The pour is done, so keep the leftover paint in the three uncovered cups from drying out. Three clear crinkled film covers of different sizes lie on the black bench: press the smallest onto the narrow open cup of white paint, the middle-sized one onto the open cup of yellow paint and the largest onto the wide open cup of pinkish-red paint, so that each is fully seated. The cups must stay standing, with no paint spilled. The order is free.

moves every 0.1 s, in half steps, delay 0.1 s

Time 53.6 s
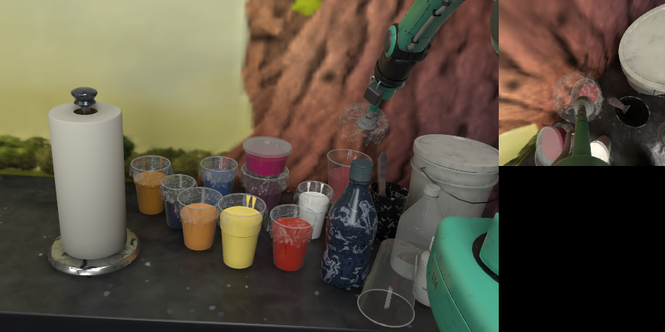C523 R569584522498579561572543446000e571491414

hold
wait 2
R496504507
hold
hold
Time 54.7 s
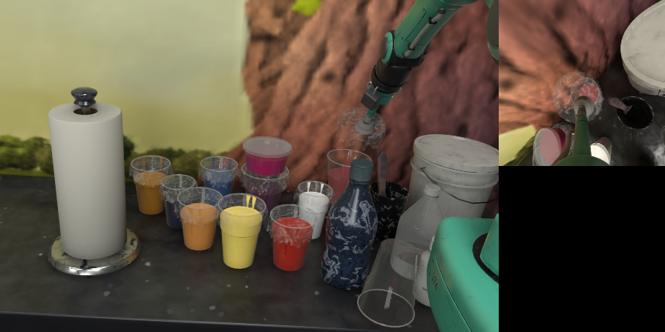C523 R568588523498580561572543446000e571495417

R491558523498498499500
R493552522
R494532516
R496514507
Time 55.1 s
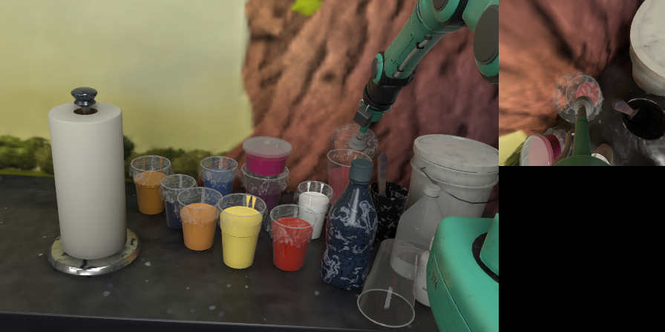C523 R567600528498581559573541445000e570505422

R499502502504500501500
R499502502
hold
hold
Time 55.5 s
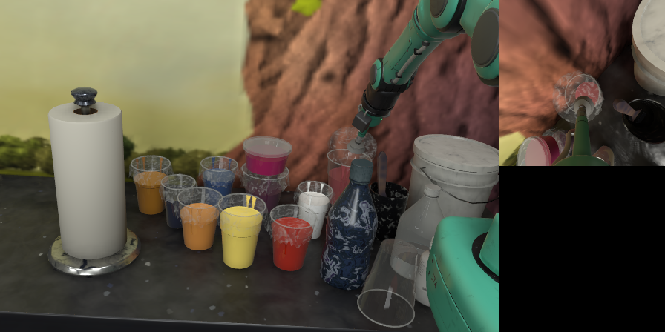C523 R567602528498580559572542446000e570506422

R497502505504500499500
R499502504
R499500506
R500502508
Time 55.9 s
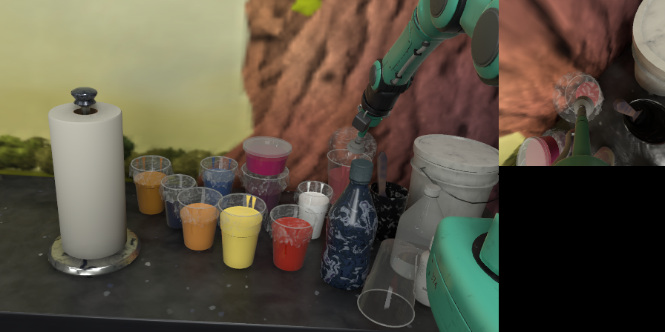C523 R567602528498580560573542446000e570506422

R500508508
R498512509
R498512509
R498512509
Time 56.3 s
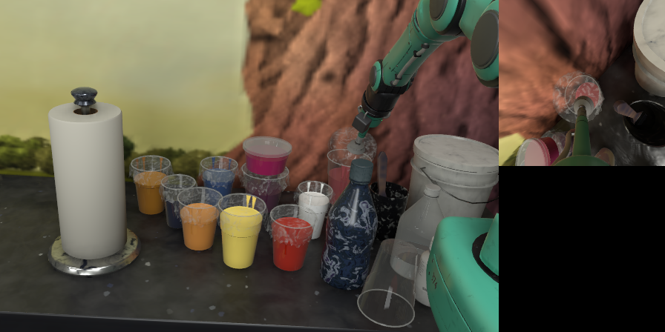C523 R567603529498580560573542446000e570507423

R498512509
R498514509
R498514509
R498514509
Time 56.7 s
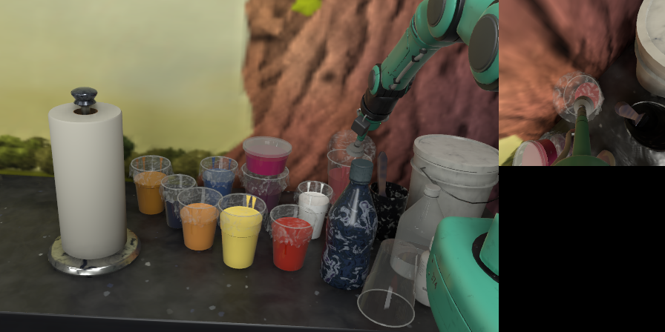C523 R567605530498580560573542446000e570509424

R498512509
R498514509
R498512509
R498514509
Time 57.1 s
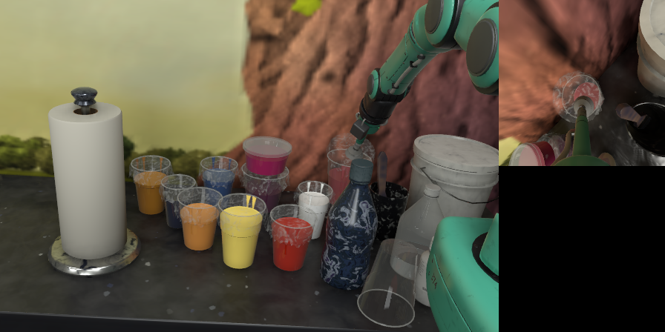C523 R567608531498580560573542446000e570512425

R496514509
R496514509
R498510509
R497508507498500500500
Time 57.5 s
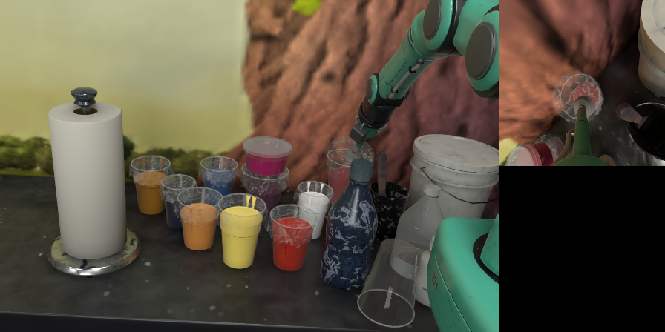C523 R567610531498580561573543446000e570514425

R499506504494500501500
R498504500494500499500
R500506498494500499500
R497506495496500499500
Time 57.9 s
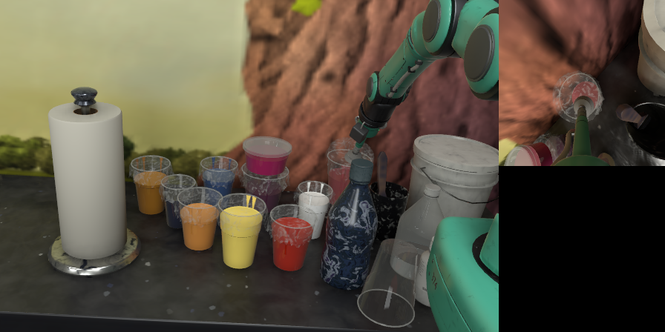C523 R567610531498582557573541445000e570515426

R498508490496500499500
R497510497492500500500
R499512504489500498500
R498514511487500499500
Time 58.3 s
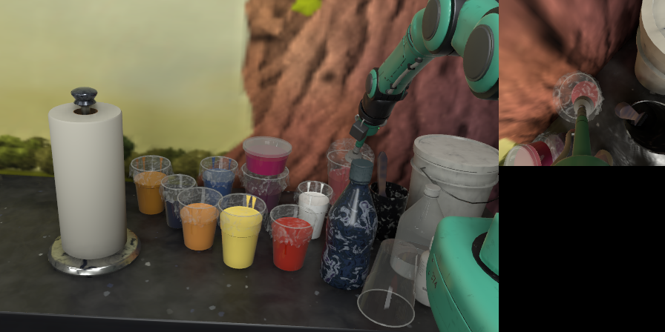C523 R567610530498584554573539443000e570514426

R498516511485500499500
R499520506484500500500
R497504507506500501500
R497506505510500500500
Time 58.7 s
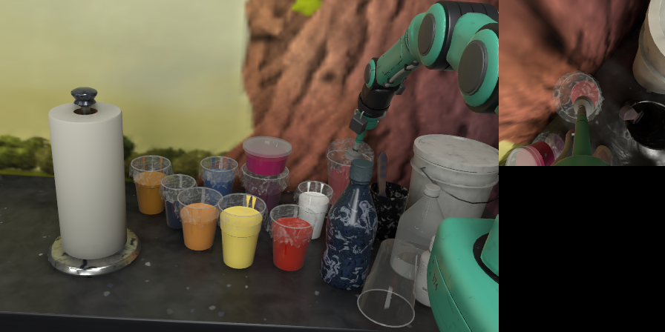C523 R567609531498588548573534440000e570520428

hold
hold
hold
hold
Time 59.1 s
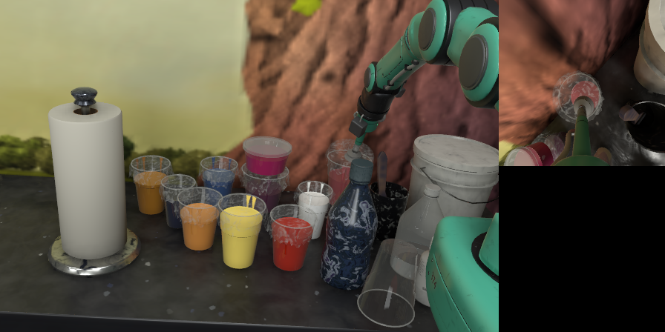C523 R567610531498586550573536441000e570517427

R497500507502500500500
R496504507498500500500
R496508507496500499500
R496510509494500499500
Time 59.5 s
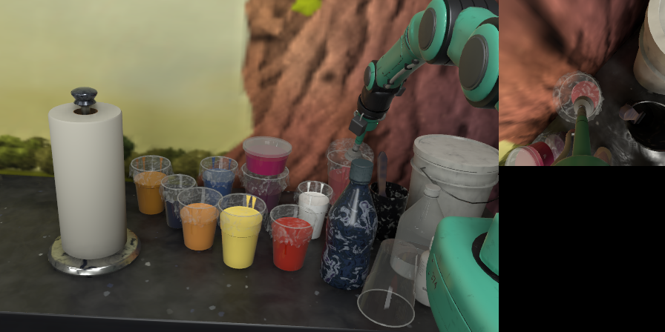C523 R566609531498587550573535441000e570518427

R496514509494500499500
R496514507494500499500
R497502507502500500500
hold
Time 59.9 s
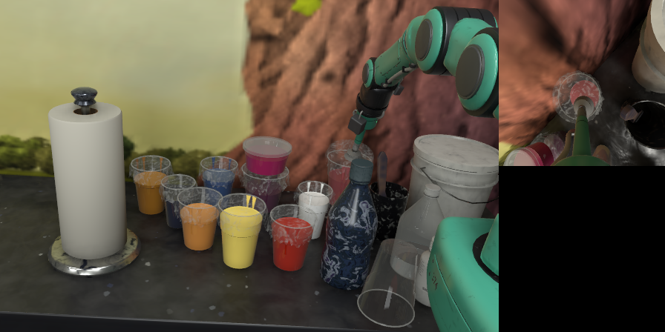C523 R566610531499589546573532440000e570522428

hold
hold
R497500507
hold
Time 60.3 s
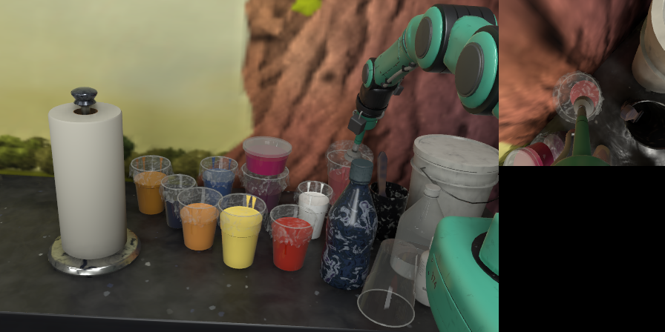C523 R566610531499589546573532440000e570521428

R496498509502500501500
R496496509
hold
R495502512
R495508512
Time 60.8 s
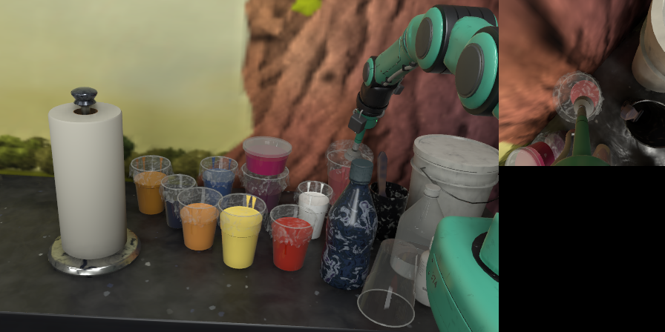C523 R566610531498589546573533439000e570521428

R495510512500498500500
R496512511498498500500
R497504507504500499500
hold
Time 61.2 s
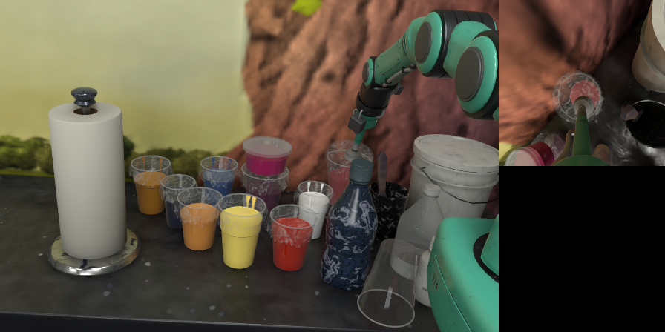C523 R566610531498589545573532439000e570523428

hold
R497502507
hold
hold
hold
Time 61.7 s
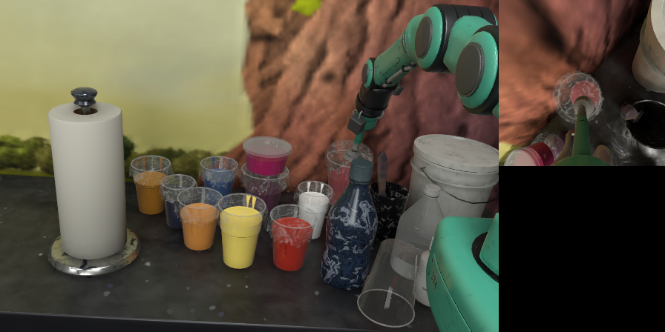C523 R566610531499589547573533440000e570521428

R497502503
R498504499
R499504496
R499506494
R497504495
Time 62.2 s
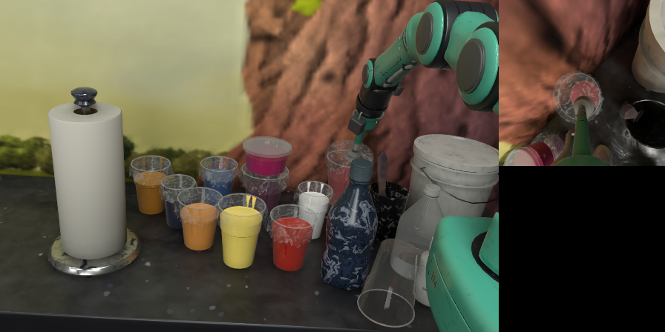C523 R566610531499588547573533440000e570519427

hold
R497504505
hold
R498502509
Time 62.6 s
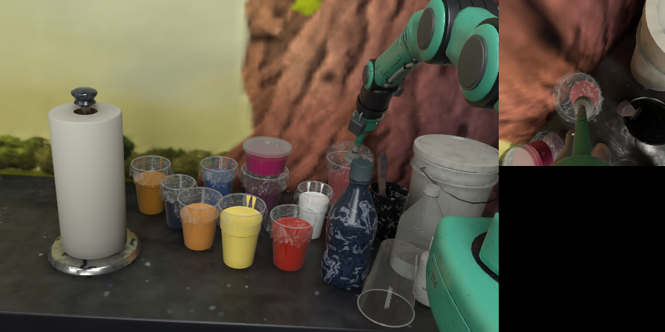C523 R566610529499588547573533440000e570518427

hold
hold
R499502504
hold
R496504507500500502500
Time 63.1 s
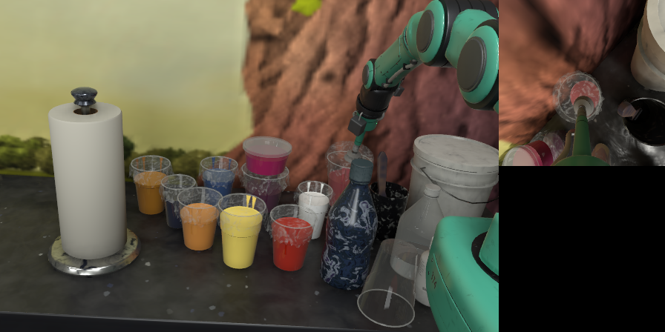C523 R566610530499589547573533440000e570518427

R494506510496498501500
R496510509494498499500
R498512509492500500500
R498512509492500500500
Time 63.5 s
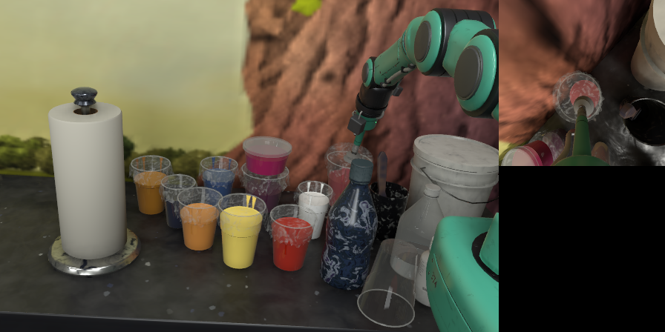C523 R566611530498591542573530439000e570522428

R498510509494500499500
hold
hold
R497500507502500500500
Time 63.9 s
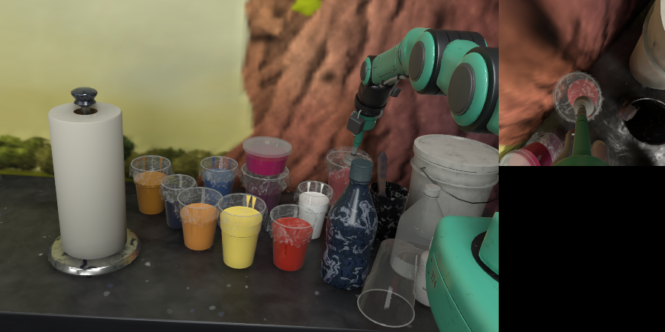C523 R566613530498593538573527437000e570529429

hold
hold
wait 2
R496504511
hold
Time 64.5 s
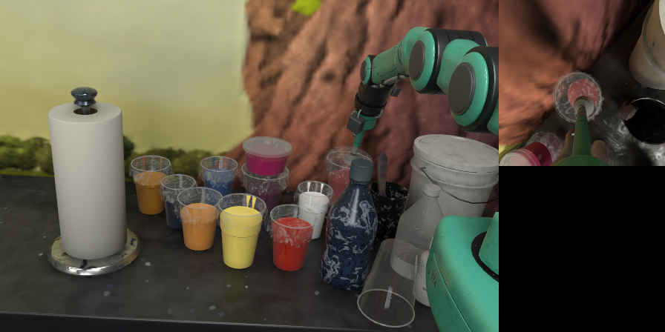C523 R566612530498593538573527437000e570529429

hold
hold
R500502508500500500530
hold
R498502509
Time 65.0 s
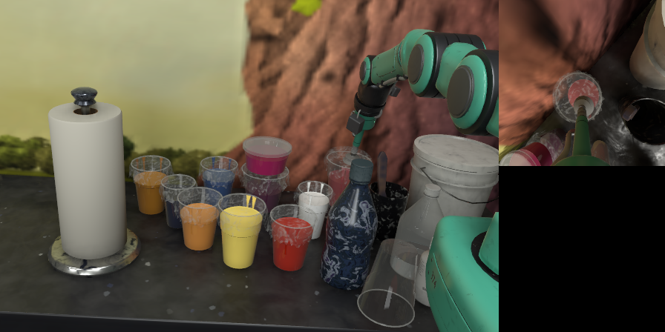C523 R566612530498593537573527437000e570531429

hold
R498494500
R499480496
R499476502506500501500
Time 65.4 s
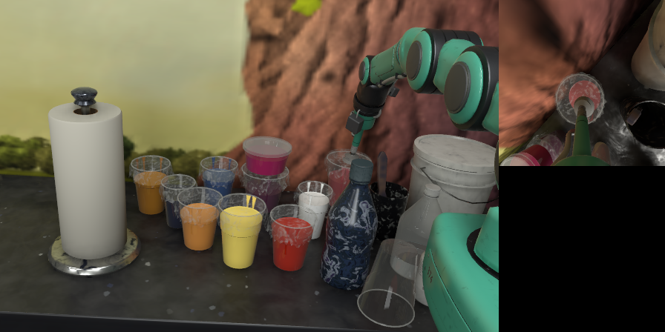C523 R566613532498593537573527437040e570528429

R496478519516500500500
R493482532527500500500
R492486537531498501500
R495494530527498502500
